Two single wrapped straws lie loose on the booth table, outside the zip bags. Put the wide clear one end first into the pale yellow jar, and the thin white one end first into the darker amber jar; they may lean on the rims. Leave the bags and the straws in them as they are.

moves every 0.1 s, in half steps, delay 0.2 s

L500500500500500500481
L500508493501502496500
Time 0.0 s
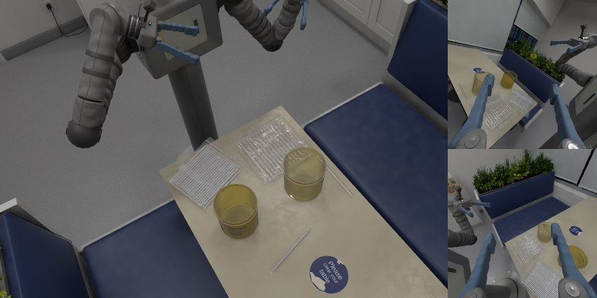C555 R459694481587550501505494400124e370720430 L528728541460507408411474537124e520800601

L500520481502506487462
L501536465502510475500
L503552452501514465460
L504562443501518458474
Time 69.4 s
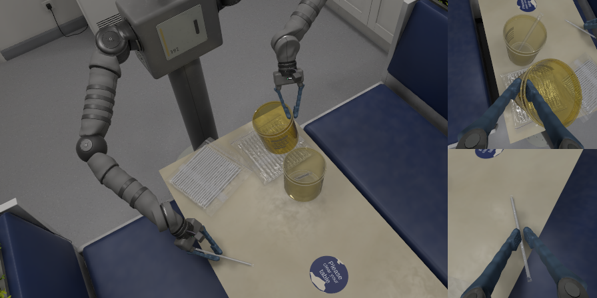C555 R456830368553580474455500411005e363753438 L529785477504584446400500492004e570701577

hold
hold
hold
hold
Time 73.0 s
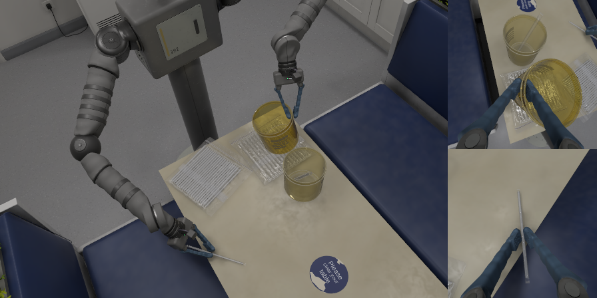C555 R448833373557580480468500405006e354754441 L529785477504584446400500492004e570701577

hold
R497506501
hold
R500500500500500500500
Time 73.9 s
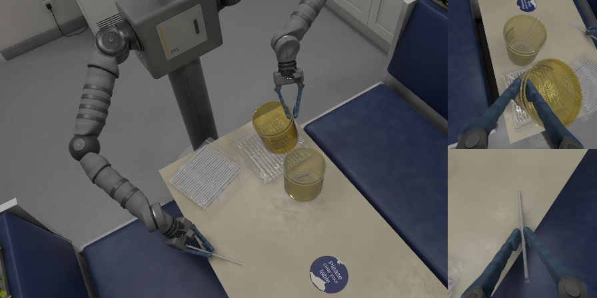C555 R447833373557580480468500405005e353754441 L529785477504584446400500492004e570701577

hold
hold
hold
R495500504
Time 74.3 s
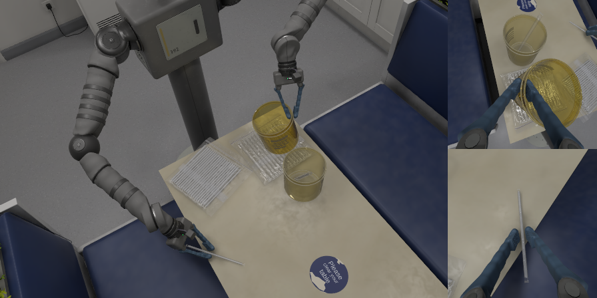C555 R447833373557580480467500405018e353754441 L529785477504584446400500492004e570701577

R486496507502502501500
R468492512502504501500
R454488515500506500500
R444490520
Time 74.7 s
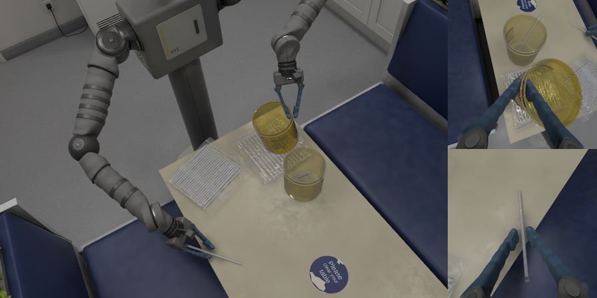C555 R446833374557580480467500406018e351753441 L529785477504584446400500492004e570701577

R440494523500504500500
R445498519500504500500
R455502518
R470504514
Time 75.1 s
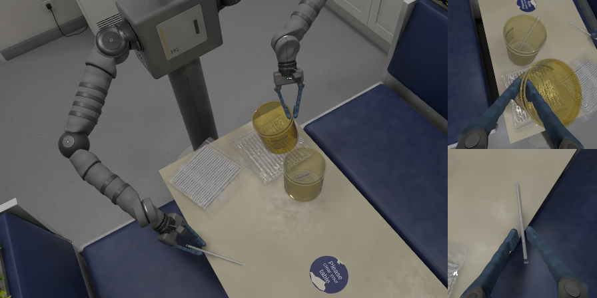C555 R437831377556580479464500407018e341750444 L529785477504584446400500492004e570701577

R484502506
hold
hold
hold
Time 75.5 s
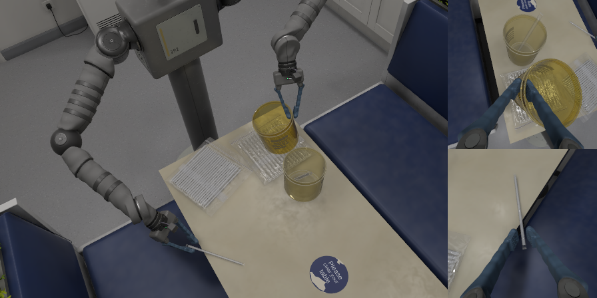C555 R432832379556580478463500407018e338750445 L529785477504584446400500492004e570701577

R500508500
R500516500
R500520500
R500518500
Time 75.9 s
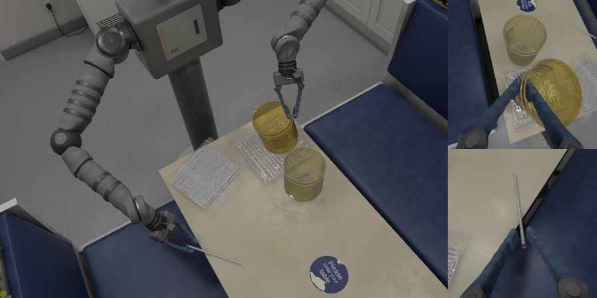C555 R432833379556580478463500407018e338750445 L529785477504584446400500492004e570701577

hold
hold
hold
R500500500500500500491
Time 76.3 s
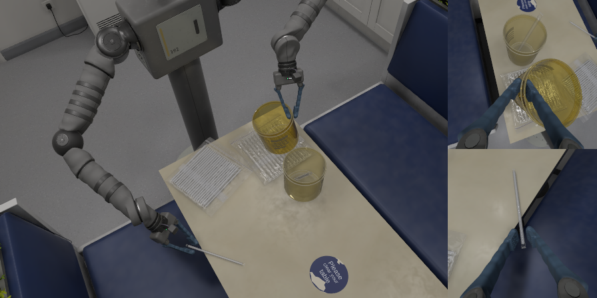C555 R432835379556580478464500407018e339751445 L529785477504584446400500492004e570701577

hold
hold
hold
hold
hold
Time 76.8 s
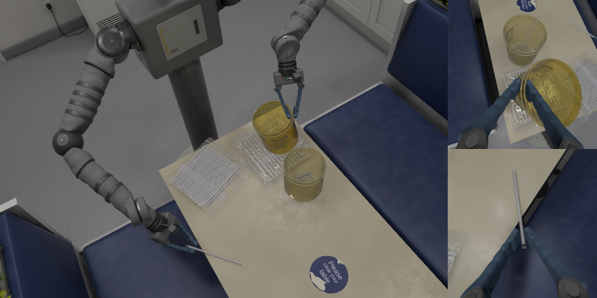C555 R432835379556580478463500407008e339751445 L529785477504584446400500492004e570701577

R501500498500500500506
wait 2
R500500500
R500500500500500500495
hold
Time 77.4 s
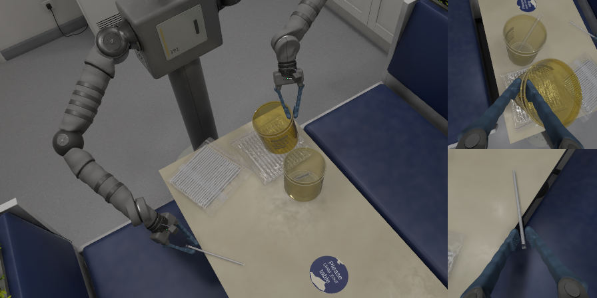C555 R432835379556580478463500407014e339751445 L529785477504584446400500492004e570701577

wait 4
R499500502500500500506
hold
hold
hold
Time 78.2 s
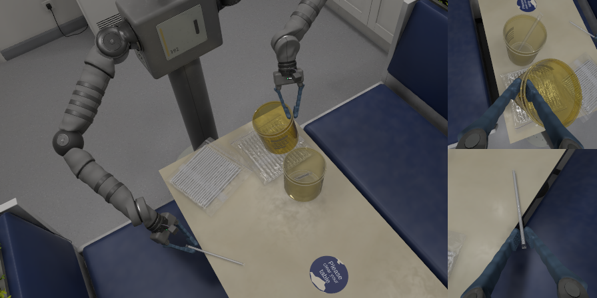C555 R432835379556580478463500407008e339751445 L529785477504584446400500492004e570701577

R500500500500498500495
hold
hold
R500500500500500500500
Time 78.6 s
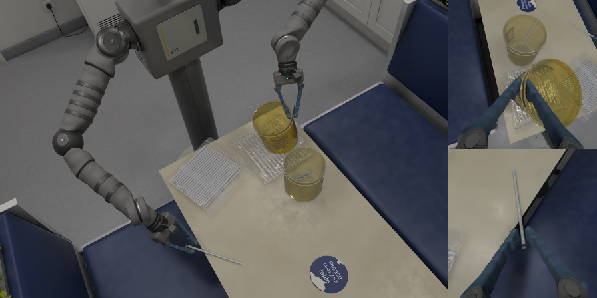C555 R432835379556580479464500407014e339751445 L529785477504584446400500492004e570701577

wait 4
R500500500500502500505
hold
hold
hold
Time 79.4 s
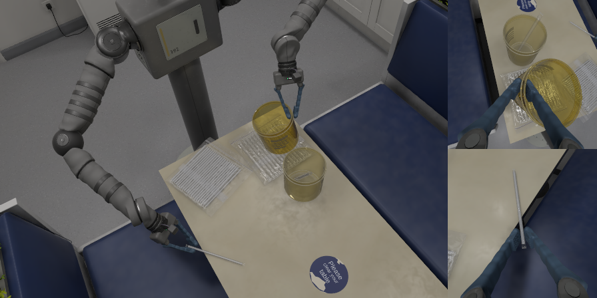C555 R432835379556580478464500407009e339751445 L529785477504584446400500492004e570701577

R500500500500500500496
hold
hold
hold
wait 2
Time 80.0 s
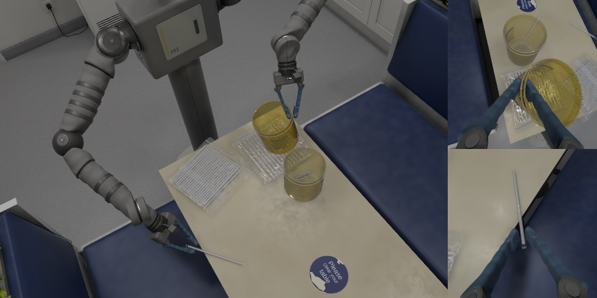C555 R432835379556580478463500407012e339751445 L529785477504584446400500492004e570701577

hold
R500500500500500500504
hold
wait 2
R500500500500500500496
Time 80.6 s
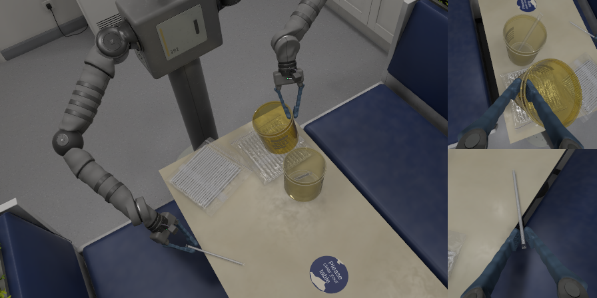C555 R432835379556580478463500407010e339751445 L529785477504584446400500492004e570701577

hold
hold
hold
hold
hold
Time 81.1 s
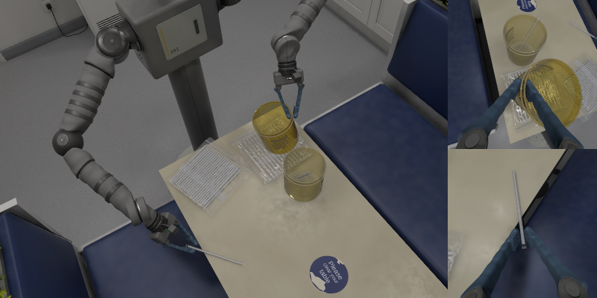C555 R432835379556580478463500407008e339751445 L529785477504584446400500492004e570701577

hold
hold
R499500502500500500505
hold
hold
R500500500
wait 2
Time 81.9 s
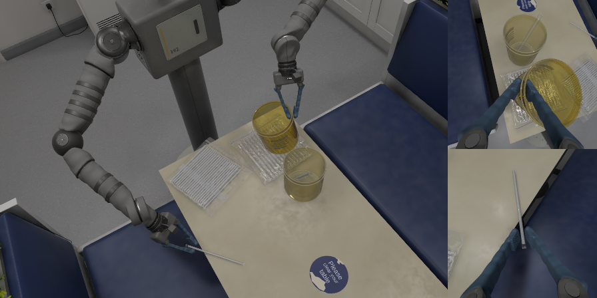C555 R432835379556580478463500407013e339751445 L529785477504584446400500492004e570701577

R500500500500500500496
hold
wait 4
L492500495
L480500487
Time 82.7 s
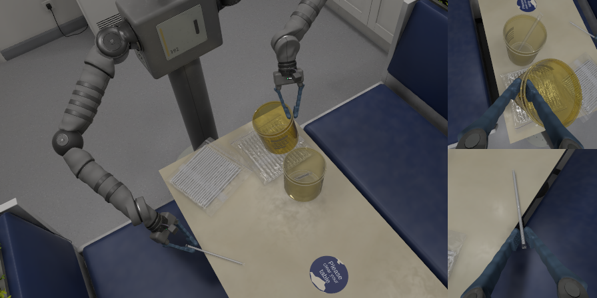C555 R432835379556580478463500407008e339751445 L529785477504584446400500492004e570701577

L463500476
L450500467
L433500456
L419498444499500502500
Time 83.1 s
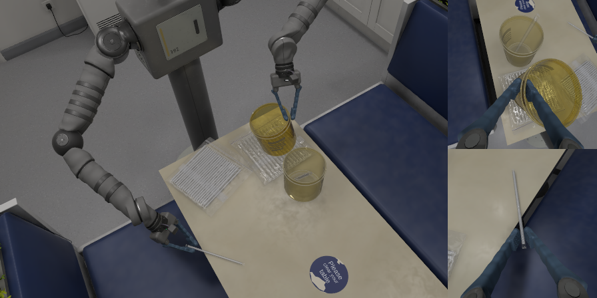C555 R432835379556580478463500407008e339751445 L525785475504584446400500492004e570701574

L410498436
L409500431499500504500
L412498426498500506500
L416498423500500507500
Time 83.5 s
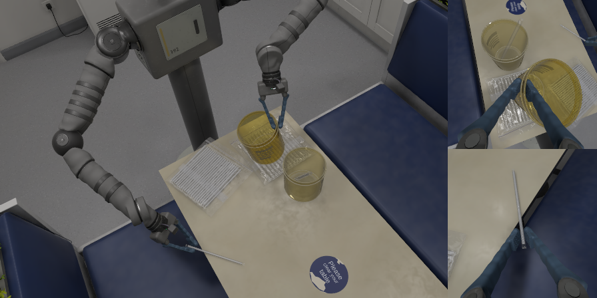C555 R432835379556580478463500407008e339751445 L511785464504584446400499492004e564698553

L420498418498502506500
L426498413497502508500
L432496407497500508500
L438496404499500509500
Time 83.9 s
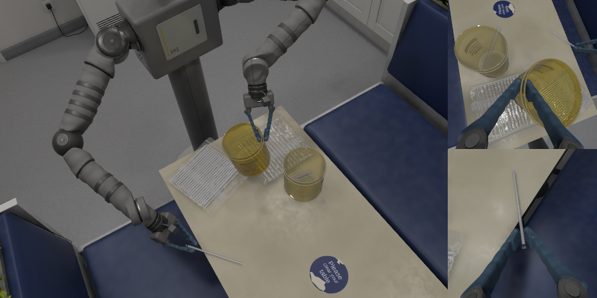C555 R432835379556580478463500407008e339751445 L498785451501584446400496492004e556698537

L447496398499500509500
L457496395496500509500
L468498393496500509500
L479502390496500509500
